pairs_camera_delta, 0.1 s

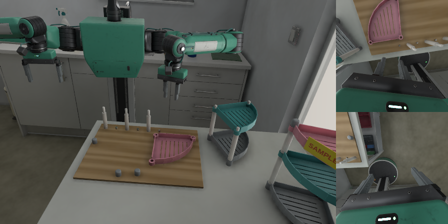R -514 -139 947, -5 85 52, -100 0 -10, 110. L 13 -69 949, -5 86 51, -92 -24 30, 37. Base. Camera 631, 5 -86 -52

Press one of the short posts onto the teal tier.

R: position x=+0 y=+0 z=+0 | L: position x=-45 y=+8 z=+7 rotation rx=+0.2 ry=-8.3 rz=-4.7 | base forward=+0 left=+0 turn_left=+0.0
